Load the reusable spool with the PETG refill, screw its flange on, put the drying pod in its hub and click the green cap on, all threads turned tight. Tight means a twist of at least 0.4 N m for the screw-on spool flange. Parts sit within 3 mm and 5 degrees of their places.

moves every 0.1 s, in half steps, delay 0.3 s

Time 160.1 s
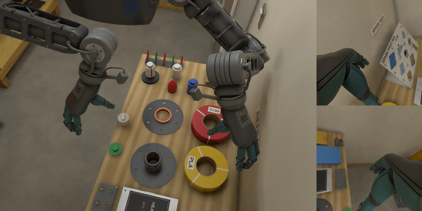C557 R457653340517598508423518439096t515488623i521606624m504606625r487607622e383582378 L542652314484598491441498581096t515512623i521394624m504394625r487393622e577655402

R534534508519504469500 L453588480489480531500
R532534506519506469500 L451590488489480531500
R530534505518506467500 L452592496491480530500
R528532503518506467500 L450592506495478530500e448542551
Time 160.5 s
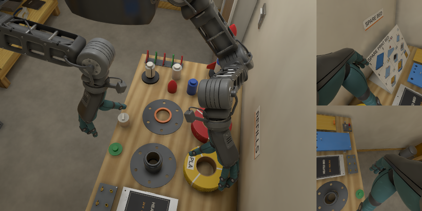C557 R467661343540589522428545446096t515488623i521606624m504606625r487607622e381592377 L530671306463590478432490573096t515512623i521394624m504394625r487393622e566667408

R524530499518504467500 L449592517497478530500e451538554
R522532495516504467500 L447590527499480530500
R516534493516506467500 L448588537501480530500
R508536490514506467500 L448582547503480530500
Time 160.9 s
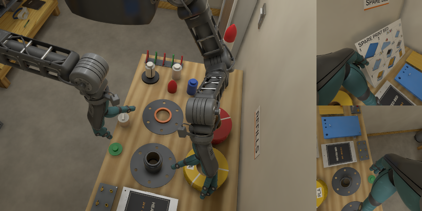C557 R473666345557576530438564455096t515488623i521606624m504606625r487607622e377603377 L520687305450581469426478564096t515512623i521394624m504394625r487393622e555676419

R501540488512506467500 L447578557508482532500
R495544486508506468500e469556520 L447570567508486534500
R489548483506506468500e467556524 L451558570510486534500e474498575
R477552483503506470500 L456546576510488534500e505488570
